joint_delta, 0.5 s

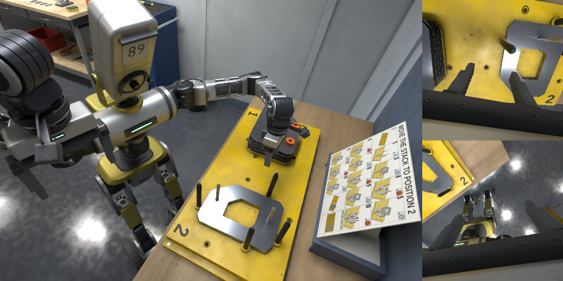R joints -12 147 50 81 146 -113 36, 332 -229 466, 0 0 -100, 0 -100 0, 110. L joints 93 65 -74 106 -87 103 56, 428 316 187, 8 -1 -100, 25 -97 3, 63. Torso joints 422. Base. Camera 675 -241 814, -50 50 -70, 68 73 4

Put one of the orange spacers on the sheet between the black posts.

L460702531486483413177494 B500500500
